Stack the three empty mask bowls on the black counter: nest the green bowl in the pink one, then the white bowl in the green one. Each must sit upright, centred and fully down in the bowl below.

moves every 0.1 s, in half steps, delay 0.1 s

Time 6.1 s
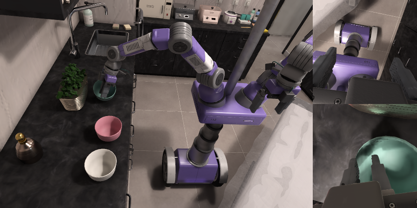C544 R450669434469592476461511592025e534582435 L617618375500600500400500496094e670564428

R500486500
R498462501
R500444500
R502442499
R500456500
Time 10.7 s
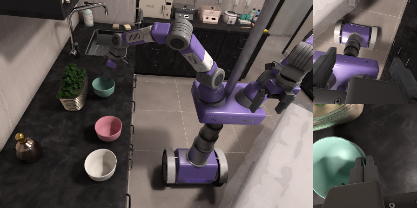C544 R449661460463592489497511599006e535580439 L617617375500600500400500496094e670564428

R517468405500488500500
R517470405500488500500e533480485
R518470402500486500500e529484484
R520470402500486500500e525488485
R518472402499486498500e521492484
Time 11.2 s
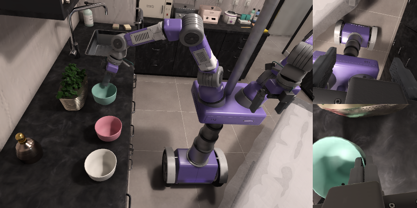C544 R454652435465592485485511598006e545573436 L617617375500600500400500496094e670564428

R518478402498486499500e517496479
R518486400498486501500
R520494400500486500500
R521500404500486500500
R517504423500488500500
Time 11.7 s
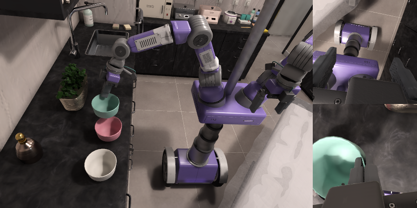C544 R459647408467592480473511596006e549573430 L617618375500600500400500496094e670564428

R511504446500490500500
R505502472
hold
R500498500498500499500
hold
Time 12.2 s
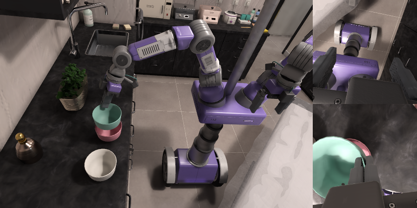C544 R461648396469593478466511593006e550574425 L617618375500600500400500496094e670564428

hold
R499516498
R501532498501500502500
R501542498
R501544498
